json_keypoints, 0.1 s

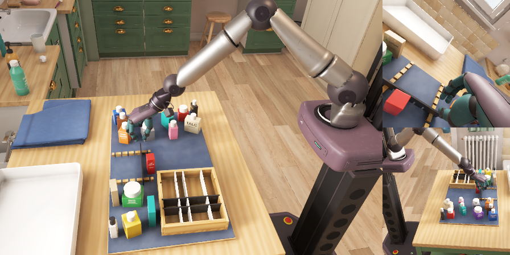R 695 -153 106, 4 0 -100, 100 0 4, 13, tips 15 33 124, 24 60 125, 6 61 125, -10 40 66, -22 39 59. Base. Camera 707 745 872, -17 -76 -63, -98 17 6
{"arm": {"points": [690.0, -153.6, 226.2, 678.7, -153.3, 105.7, 711.4, -153.3, 107.0], "thumb": [14.8, 32.8, 124.1], "index": [23.6, 60.1, 125.0], "middle": [6.4, 60.9, 124.8], "ring": [-10.3, 40.4, 65.5], "little": [-21.7, 39.3, 59.2]}, "base": [0.0, 0.0, 0.000]}

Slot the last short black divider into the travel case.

{"arm": {"points": [690.0, -153.7, 187.3, 679.0, -153.6, 66.7, 711.5, -153.5, 68.1], "thumb": [14.8, 33.6, 123.9], "index": [23.6, 60.2, 125.0], "ring": [-10.3, 40.4, 65.7], "little": [-21.2, 39.1, 59.3]}, "base": [-0.1, -0.2, 0.000]}
